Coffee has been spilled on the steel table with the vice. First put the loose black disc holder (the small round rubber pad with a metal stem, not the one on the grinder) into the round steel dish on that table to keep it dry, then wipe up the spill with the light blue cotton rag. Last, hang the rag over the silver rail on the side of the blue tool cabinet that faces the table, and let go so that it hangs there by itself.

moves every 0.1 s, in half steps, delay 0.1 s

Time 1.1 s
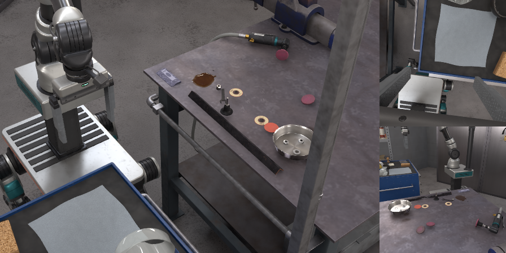C542 R437746519500600500420500440128e407678601

hold
R505502506
R510508514499496498495
R523516528497494495500
R533524542498490493495
R551534559496486493500
R564542576495480490494
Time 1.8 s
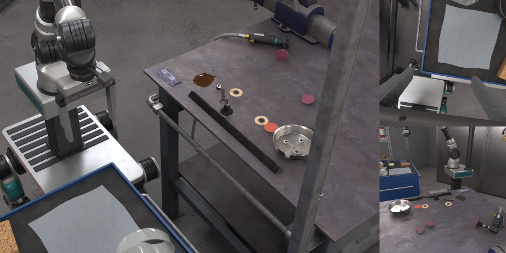C542 R440748523502600499422501438118e406677605

R574550592493476488500
R579554597494476486494
R580556600494476486500
R582554600493476483495
R582554600492476485500
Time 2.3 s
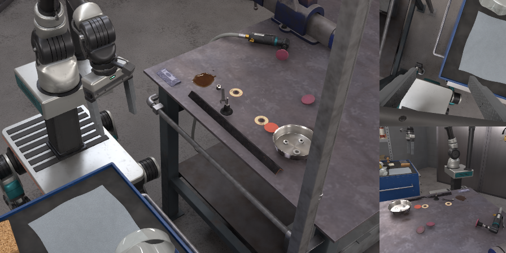C542 R455758541511599496433504426106e402672618

R582554600494476486494
R582556600494476486500
R582554600495476484495
R582554602495476484500
R582554600494476486494
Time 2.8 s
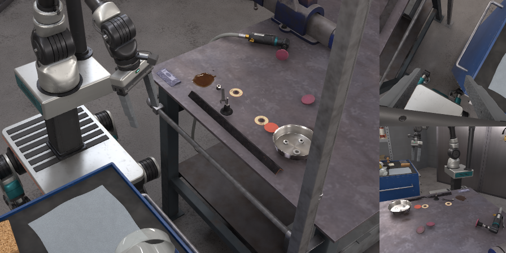C542 R473770562523597493447507415090e400671627

R582554600494474486500
R580554600492474485494
R580554602493474483500
R582554602495476484495
R582554602494476486500
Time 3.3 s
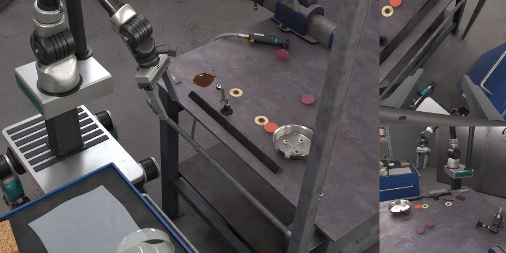C542 R490782583534594494464506407078e402671629

R582554602494476486494
R582554602494476486500
R582554602495476484494
R582554602495476484500
R581554604493476483496
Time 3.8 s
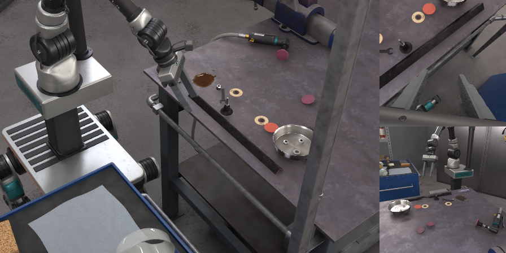C542 R508793604544590496482505402061e411673625

R578550599494476486500
R572546593494478486500
R557536572495482488500
R539526552497488491500
R524516530497492495500
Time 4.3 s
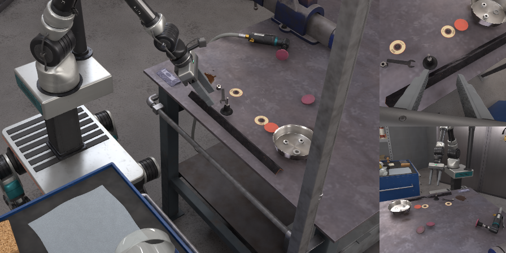C542 R523804624554584500499501400057e427678626

R516510522499496498497
R510506514499496498500
R506504508
hold
hold
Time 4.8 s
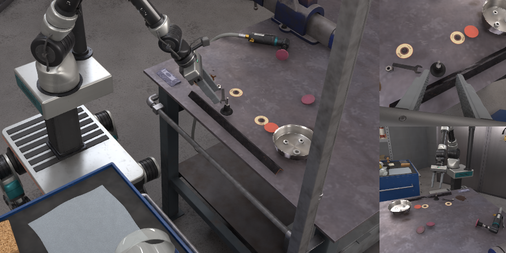C542 R527806629556583501503500400054e431679628

hold
hold
hold
R513516506
R524534511
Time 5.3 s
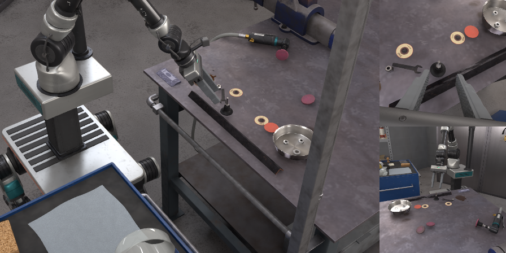C542 R527806629556583501503500400054e431679628

R535552517
R537558516
R534554512
R531548507500500500496
R528540504
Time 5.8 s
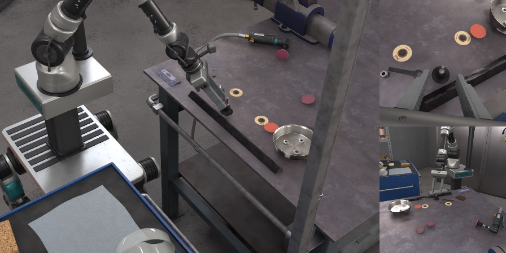C542 R533816632556583502503500400054e442685629

R525536501
R516524501
hold
hold
hold
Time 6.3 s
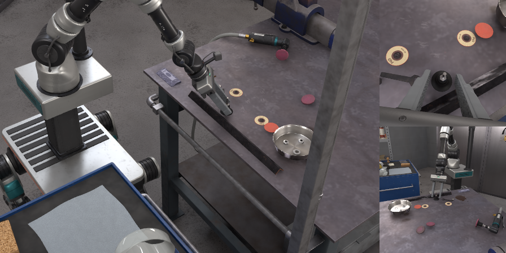C542 R538822633556583502503500400050e448691630

R500500500500500500460
R500500500500500500460
R500500500500500500460
hold
hold
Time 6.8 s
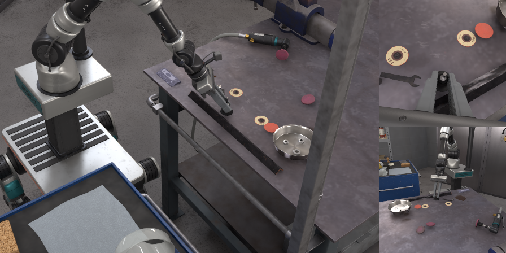C542 R538822633556583502503500400020e448691630

hold
hold
hold
hold
hold
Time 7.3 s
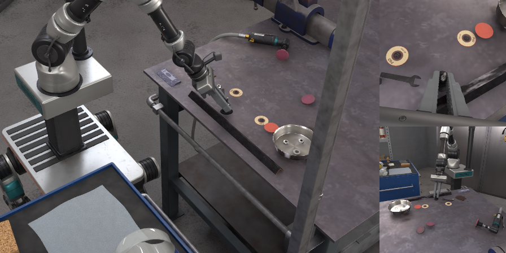C542 R538822633556583502503500400014e448691630

R500478500
R500454500
R505420497
R513402491500502500500
R539402474500506500500
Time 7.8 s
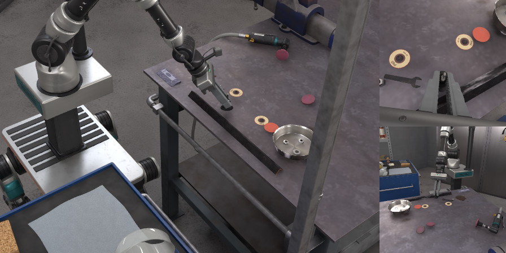C542 R538816633556583502503500400013e444687630

R564420455500508500500
R588452437500512500500
R602478427500514500500
R606494426500514500500
R609500425501514498500
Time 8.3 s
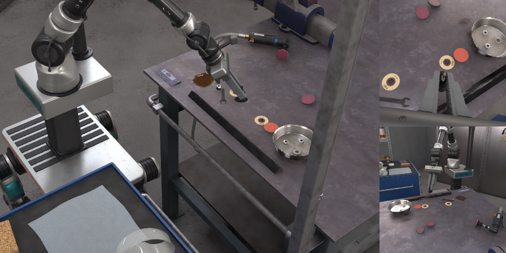C542 R551801623555583498497500400013e443687630

R609500423501514498500
R609500423501514498500
R609500423498514499500
R606502426499514498500
R598512432499512498500
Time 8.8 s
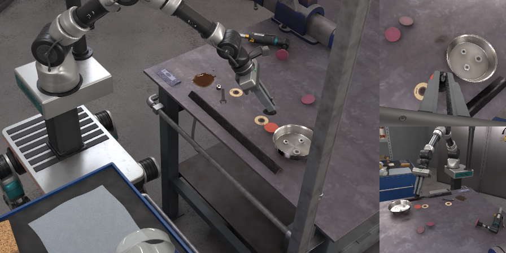C542 R574801607555583493487500401013e459701625

R585524442499512498500
R558536459
R534540479
R513530491
hold
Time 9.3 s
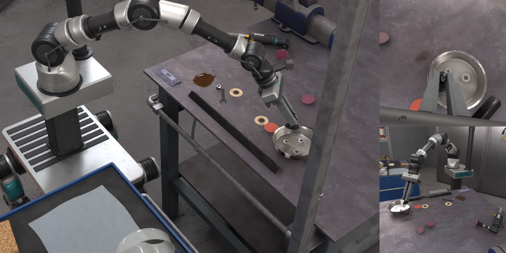C542 R590807596554583489480500402013e470719622

hold
R500502500
hold
hold
R500516500
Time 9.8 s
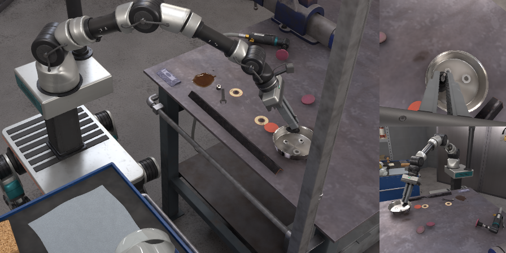C542 R591809596555583488480500402013e471720622

R502530501
R502540501
R502538499
R502532499
R500530500
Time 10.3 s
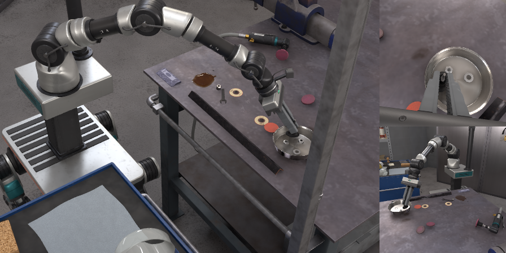C542 R591814596555583488480500402013e472723622

R500520500
R500510500500500500514
R500504500
hold
hold
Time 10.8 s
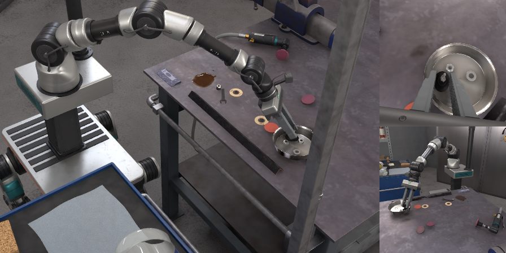C542 R591818595555583488480500402027e473725621

hold
hold
R491478501
R484454504
R474426503
